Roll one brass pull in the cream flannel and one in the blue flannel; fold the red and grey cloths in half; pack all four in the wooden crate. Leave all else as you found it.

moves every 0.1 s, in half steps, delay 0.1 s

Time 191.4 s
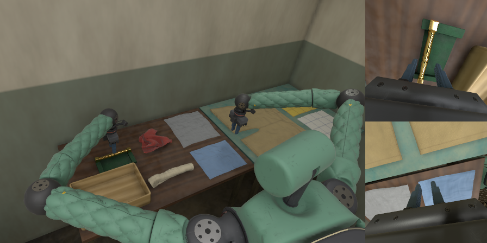C538 R596746541500600501548501412025e708652492 L422753497500600499548499412045e399688372

R516498508e493508506
Re486504510
hold
L501500498
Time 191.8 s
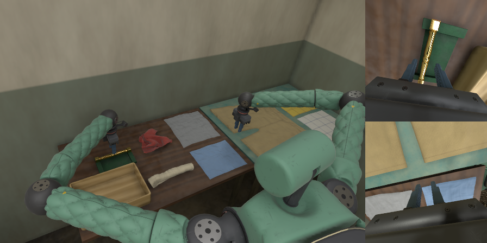C538 R601745545500600501548501412025e710653491 L422754497500600499548500412045e399688372

L502510500
L502522500
L500528500
L500530500
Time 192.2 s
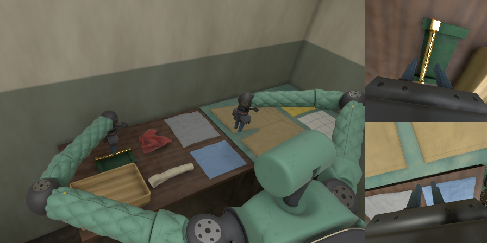C538 R600746545500600501548501412025e710653491 L422757497500600499548500412045e399689373

L500530500
L502528500
L502514500
hold
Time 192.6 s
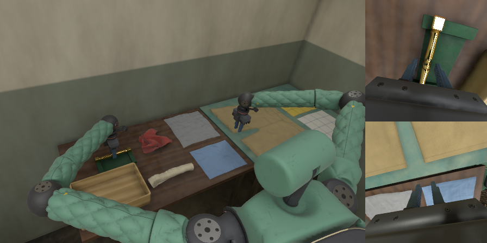C538 R600746545500600501548501412025e710653491 L422764497500600499548499412045e399692373

L501496498
L501498498500500500481
hold
hold
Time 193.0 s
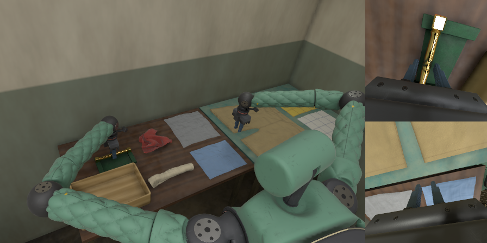C538 R600745545500600501548501412025e710653491 L422765497500600499548499412026e399692373

hold
L502496500500500502484
hold
hold
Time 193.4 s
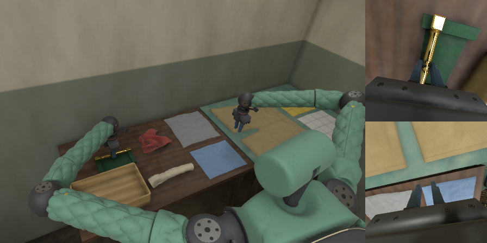C538 R600746545500600501548501412025e710653491 L422765497499600499548500412021e399692373

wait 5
L502476500
L504458499e503486512
L506446499502500500500e502484510
L508446498e503488512
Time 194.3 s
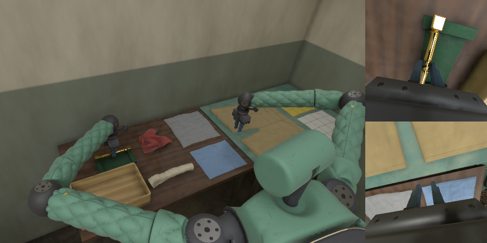C538 R600746545500600501548501412025e710653491 L422762497499600499548500412021e399691373

L516454500e505488521
L527462502
L544462504
R502498500 L557466505
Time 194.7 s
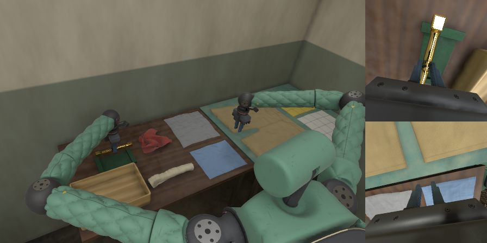C538 R600746545500600501548501412025e711653491 L425754497499600500548500412021e399688373

L567474506
L569480506
L571488503
L573492505e515502546
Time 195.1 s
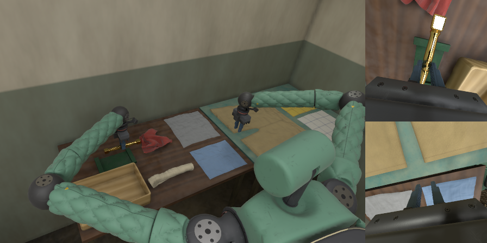C538 R600746545500600501548501412025e711653491 L437749499499600500548500412021e400687377

L580494505e516498548
L584494506e518500549
L588494507e522508556
L595492508e523502558
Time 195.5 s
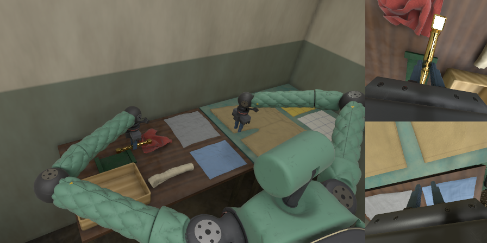C538 R600746545500600501548501412025e711653491 L453749500499600500548500412021e403686383

L598496507
L597496507
L597492509
L597494507e532506564
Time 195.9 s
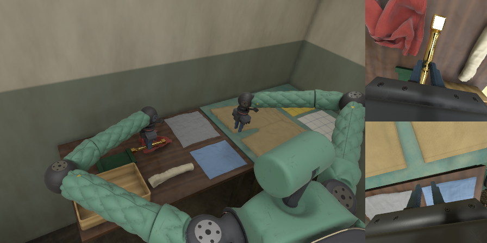C538 R601746545500600501548501412025e711653491 L473749502499600500548500412021e407687394

L600496504e535504566
L596494505e540502569
L598496505e542506570
Re484500510 L594494506e541506566
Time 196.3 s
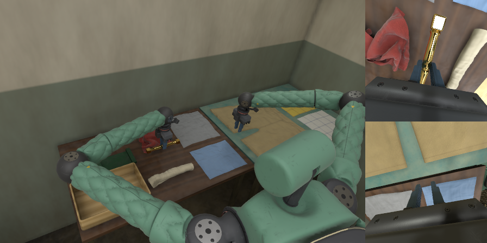C538 R601746545500600501548501412025e711653491 L493750503499600500548500412021e413687405

L598496505e545510567
L600496504e553508572
L599502502e552512568
L600500504e556508569
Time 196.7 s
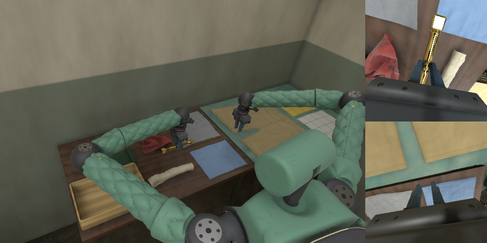C538 R601746545500600501548501412025e710652491 L513750505499600500548500412021e422687418

L599502502e557514566
L598498505e559512564
L596502503e560512561
L589506501e562512559
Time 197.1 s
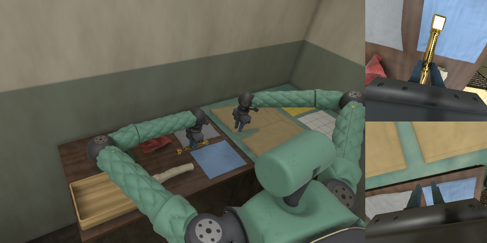C538 R601746545500600501548501412025e710652491 L534751506499600500548500412021e433688431

Re486510510 L582508500e558516554
L577504502e557518548
L570504501e554516542
L567516498e553518540
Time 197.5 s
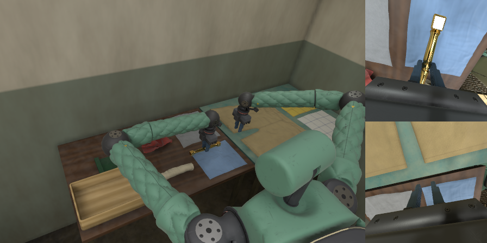C538 R601745545500600501548501412025e710652491 L551753507499600500548500412021e444690441

L564520499
L560520500
L547522499
L533522498
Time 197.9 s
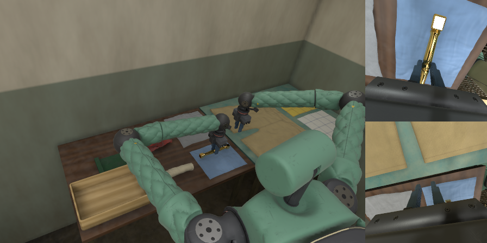C538 R601746545500600501548501412025e710653491 L565758507499600500548500412021e454693448

L516522496
L507520496
L501516498
L501514498
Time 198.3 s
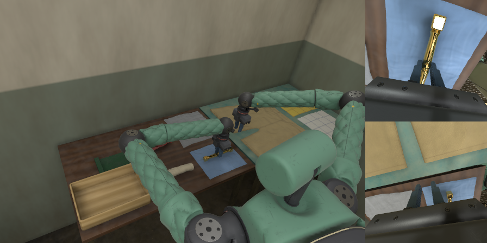C538 R601746545500600501548501412025e710652491 L569764507499600500548500412021e457697450

L501514498
L499514496
L499506496
hold
